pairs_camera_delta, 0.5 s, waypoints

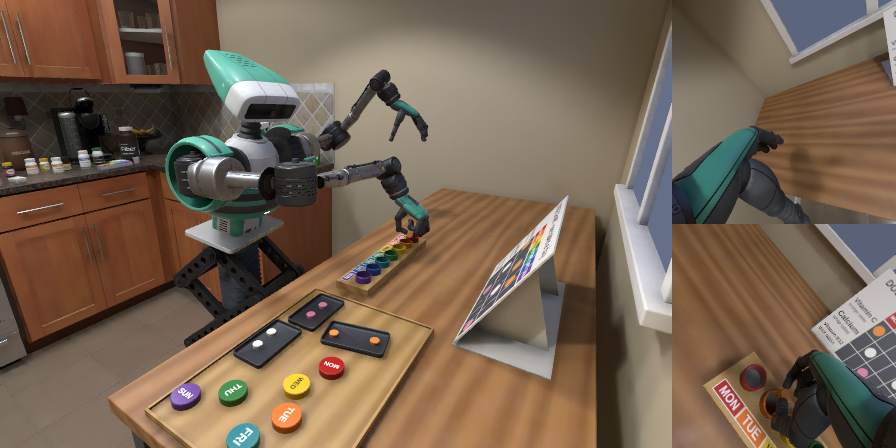R 223 39 1100, -14 92 37, 95 22 -20, 6, tips 17 32 106, 18 61 108, 6 43 69, -10 41 61, -22 40 55. L 258 -308 1307, 1 94 34, -100 0 1, 96, tips 15 12 123, 21 -106 124, 4 -106 125, -13 -107 122, -28 -104 102. Base. Camera 464, 0 -94 -34

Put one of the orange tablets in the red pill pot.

R: position x=+16 y=-11 z=+36 rotation rx=+0.4 ry=-6.4 rz=-2.7 grip=-3 thumb thumb_x=+0 thumb_y=+1 thumb_z=-1 index index_x=+0 index_y=-3 index_z=-1 middle middle_x=+0 middle_y=+0 middle_z=+0 ring ring_x=+0 ring_y=+0 ring_z=+0 little little_x=+0 little_y=-1 little_z=+0 | L: position x=+0 y=+0 z=+0
